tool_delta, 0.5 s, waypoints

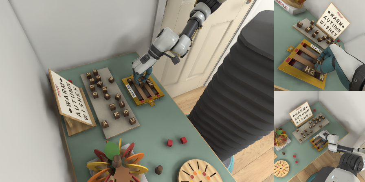R 62 561 512, -1 100 -1, -89 -1 -46, 7, tips 15 31 124, 15 61 125, 7 45 63, -10 43 56, -22 42 51. Base. Camera 597, 6 78 63, 100 -8 0

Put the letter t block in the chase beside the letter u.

R498499502500500500493t500509498i502492498m500499501r500499500l501499501 B500500500
